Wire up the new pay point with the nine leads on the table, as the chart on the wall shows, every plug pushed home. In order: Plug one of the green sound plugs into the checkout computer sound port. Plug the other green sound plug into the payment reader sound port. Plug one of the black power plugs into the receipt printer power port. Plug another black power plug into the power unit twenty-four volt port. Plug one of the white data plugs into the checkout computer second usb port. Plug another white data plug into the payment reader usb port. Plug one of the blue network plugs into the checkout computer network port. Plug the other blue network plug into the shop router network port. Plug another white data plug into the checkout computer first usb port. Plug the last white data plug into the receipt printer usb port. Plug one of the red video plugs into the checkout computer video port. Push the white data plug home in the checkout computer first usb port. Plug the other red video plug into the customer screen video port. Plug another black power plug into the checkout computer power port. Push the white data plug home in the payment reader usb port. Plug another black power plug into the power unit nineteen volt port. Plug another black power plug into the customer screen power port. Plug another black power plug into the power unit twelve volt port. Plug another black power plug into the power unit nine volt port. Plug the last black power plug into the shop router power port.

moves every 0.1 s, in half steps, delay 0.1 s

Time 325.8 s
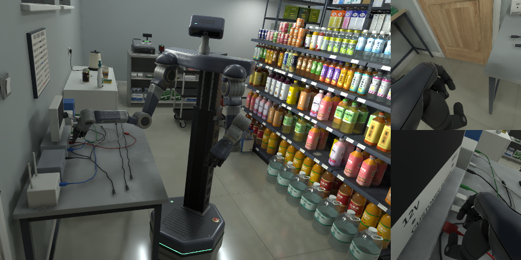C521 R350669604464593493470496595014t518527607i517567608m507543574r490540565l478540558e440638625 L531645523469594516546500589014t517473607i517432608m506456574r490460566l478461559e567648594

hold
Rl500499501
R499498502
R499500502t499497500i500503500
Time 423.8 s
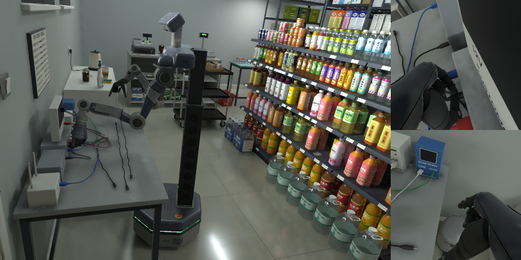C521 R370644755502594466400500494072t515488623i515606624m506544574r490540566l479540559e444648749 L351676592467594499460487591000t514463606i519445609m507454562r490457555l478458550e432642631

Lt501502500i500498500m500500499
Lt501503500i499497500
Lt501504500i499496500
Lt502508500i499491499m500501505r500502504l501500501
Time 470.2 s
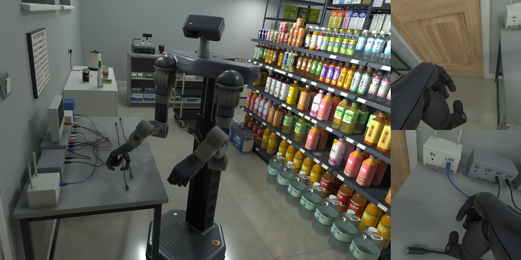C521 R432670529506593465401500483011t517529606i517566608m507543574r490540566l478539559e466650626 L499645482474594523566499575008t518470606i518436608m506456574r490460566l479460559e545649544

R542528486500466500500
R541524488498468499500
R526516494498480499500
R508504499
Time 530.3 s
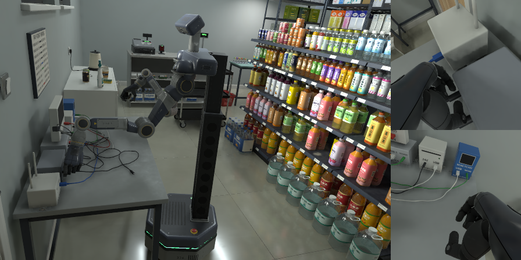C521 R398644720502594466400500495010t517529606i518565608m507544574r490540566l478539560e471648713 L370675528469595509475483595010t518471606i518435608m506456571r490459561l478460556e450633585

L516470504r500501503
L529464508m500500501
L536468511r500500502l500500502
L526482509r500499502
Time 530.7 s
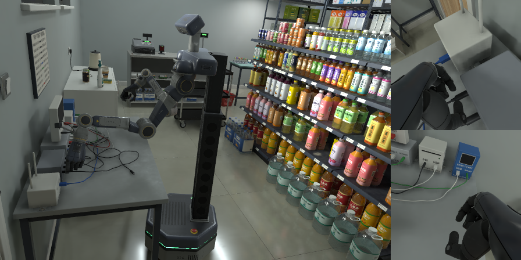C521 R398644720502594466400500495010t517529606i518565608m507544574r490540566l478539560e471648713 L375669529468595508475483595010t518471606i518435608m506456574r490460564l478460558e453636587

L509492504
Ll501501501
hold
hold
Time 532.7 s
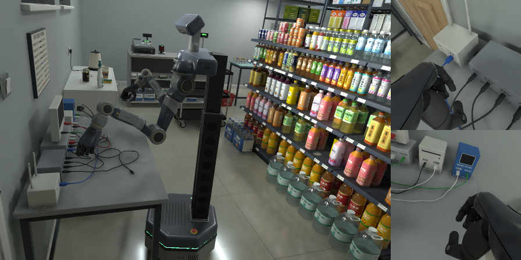C521 R398644720502594466400500495010t517529606i517565608m507544574r490540566l478539560e471648713 L386653542470594519518486597010t518471606i518435608m506456574r490460566l479461560e466643589

L513468529498534503500
L515472531498534503500
L517482534499534504500
L518490540499536504500
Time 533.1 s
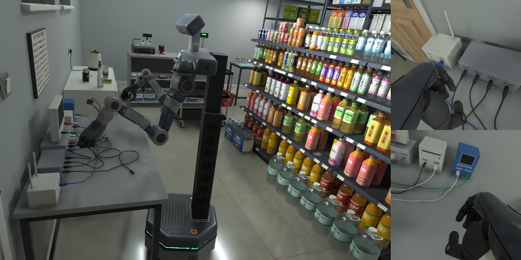C521 R398644720502594466400500495010t517529606i518565608m507544574r490540566l478539560e471648713 L389646548474593524543489590010t518471606i518435608m506456574r490460566l479461560e469644590

L520496541498536503500
L518498540498534503500
L517500542498534503500
L518500543500536503500
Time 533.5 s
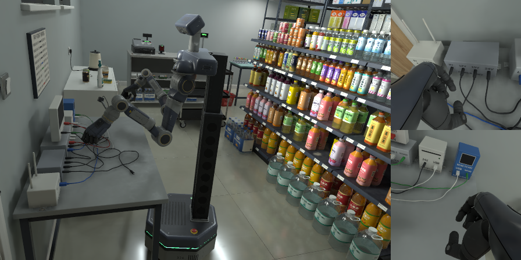C521 R398644720502594466400500495010t517529606i518565608m507544574r490540566l478539560e471648713 L393646558479593529565492575010t518471606i518435608m506456574r490460566l479461560e474646592

L518498543500536503500
L520498541498536503500
L520498541498534503500
L518498543498534503500
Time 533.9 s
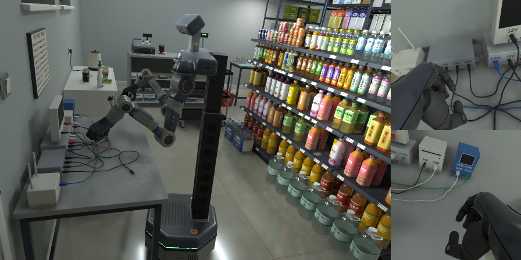C521 R398644720502594466400500495010t517529606i518565608m507544574r490540566l478539560e471648713 L397646567485593533584494555010t518471606i518435608m506456574r490460566l479461560e478648594

L518498543499536504500
L518496543499536504500
L520496541498534503500
L517496542498534503500
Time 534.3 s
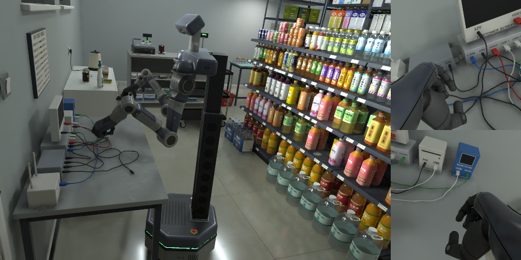C521 R398644720502594466400500495010t517529606i518565608m507544574r490540566l478539560e471648713 L401645577491594534595497531010t518471606i518435608m506456574r490460566l479461560e480648595

L518496543498536503500
L518496540498534503500
L512496524500520503500
hold
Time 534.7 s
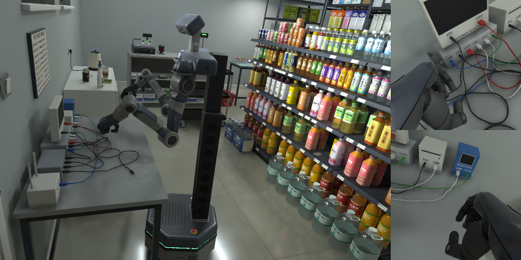C521 R398644720502594466400500495010t517529606i517565608m507544574r490540566l478539560e471648713 L405645585498594534600500506010t518471606i518435608m506456574r490460566l479461560e481649596

hold
hold
hold
hold
B499503505
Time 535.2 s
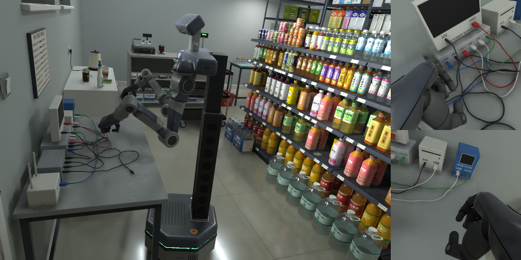C521 R398644720502594466400500495010t517529606i517565608m507544574r490540566l478539560e471648713 L405645585498594534600501505010t518471606i518435608m506456574r490460566l479461560e481649596

B497509513
B495515523
B493520532
B490526541
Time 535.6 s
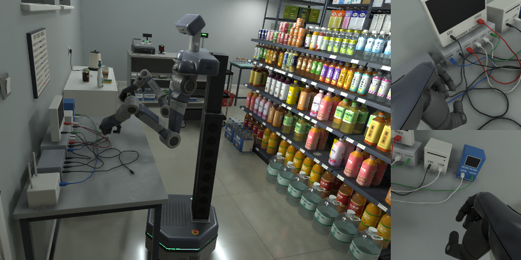C521 R396644710504594465401500490010t517529606i517565608m507544574r490540566l478539560e470648705 L410644576496594534599500511010t518471606i518435608m506456574r490460566l479461560e487649588

B488531548
B487535555
B485539562
B483543568
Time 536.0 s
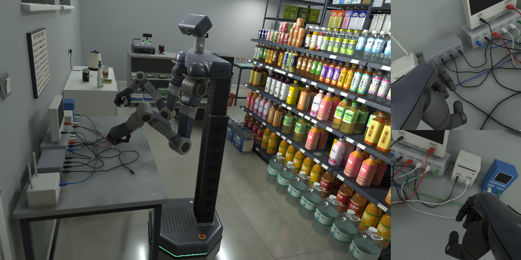C521 R396644678509594467403500474010t517529606i517565608m507544574r490540566l478539560e470648683 L431645548491594533597500526010t518471606i518435608m506456574r490460566l479461560e506649571

B482546573
B481548576
B479549579
B479550580
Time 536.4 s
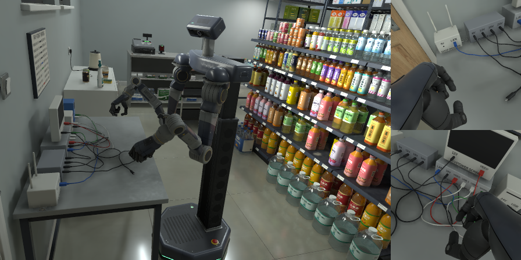C521 R405644632516594470412500453010t517529606i517565608m507544574r490540566l478539560e476648653 L468645513484594530588500547010t518471606i518435608m506456574r490460566l479461560e537649552

B479550581
B480550580
B480549577
B481547574
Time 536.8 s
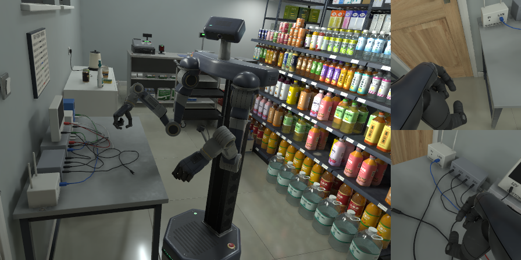C521 R427644586523594475426500433010t517529606i518565608m507544574r490540566l478539560e490648624 L516645486476594525574500567010t518471606i518435608m506456574r490460566l479461560e573649541

B482544570
L499498504 B484541565
B486537559
B488532552
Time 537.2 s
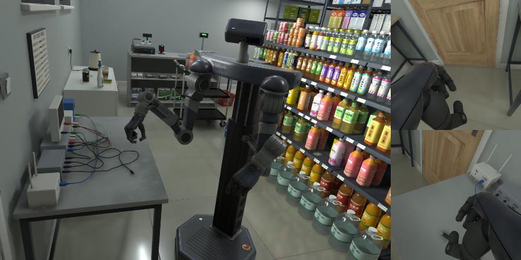C521 R453643552528594480441500419010t517529606i518565608m507544574r490540566l478539560e506648603 L562645472472594520559501581010t518471606i518435608m506456574r490460566l479461560e605649539

B489528545
B491523536
B494517527
B497511518
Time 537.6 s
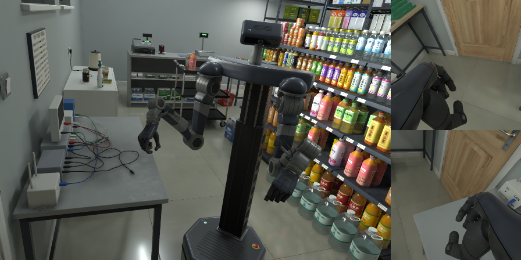C521 R473643534530594484452500412010t517529606i518565608m507544574r490540566l478539560e517648592 L590645469469594516548501588010t518471606i518435608m506456574r490460566l479461560e622649540

B498506509
hold
hold
hold
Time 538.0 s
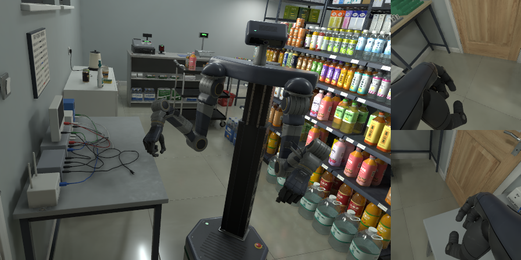C521 R476644531530594484454500411010t517529606i518565608m507544574r490540566l478539560e519648591 L595645469469594515546500589010t518471606i518435608m506456574r490460566l479461560e625649540

hold
hold
R474520518500512500500t500499500i500501500
R446540537500522500500
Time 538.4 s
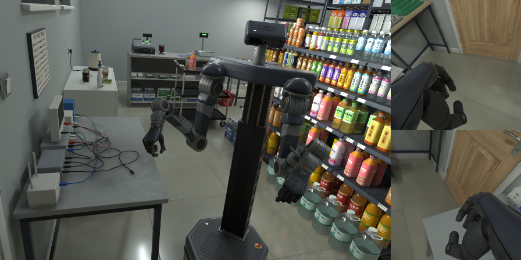C521 R475644531530594484453500412010t517529606i517565608m507544574r490540566l478539560e519648592 L595645469469594515546500589010t518471606i518435608m506456574r490460566l479461560e625649540

R434548546498526499500
R433548545498526499500
R435548542500526500500
R438546542500526500500
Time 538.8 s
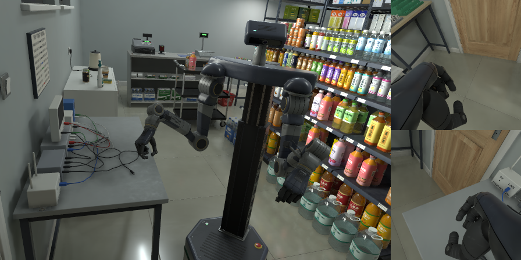C521 R461655540528593478437500422012t517528606i518565608m507544574r490540566l478539560e522649595 L595645469469594515546501589010t518471606i518435608m506456574r490460566l479461560e625649540

R437548543500526500500
R437548543499528502500
R437546543500528503500
R437546543502526501500
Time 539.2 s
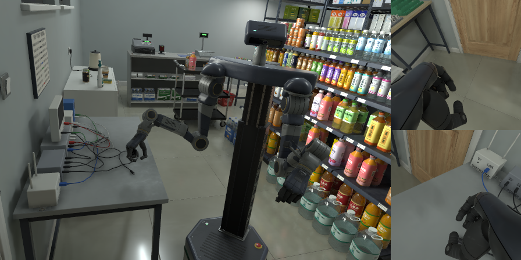C521 R446665549523593472422500437012t517528606i518565608m507544574r490540566l478539560e522649596 L595645469469594515546500589010t518471606i518435608m506456574r490460566l479461560e625649540

R435546542500526500500
R442542540499524502500
R465526524499516502500
R489508509
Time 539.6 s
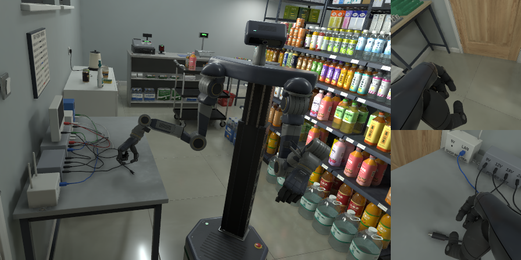C521 R433675558518593468412500452012t517528606i518565608m507544574r490540566l478539560e520649595 L595645469469594515546500589010t518471606i518435608m506456574r490460566l479461560e625649540

hold
hold
hold
hold
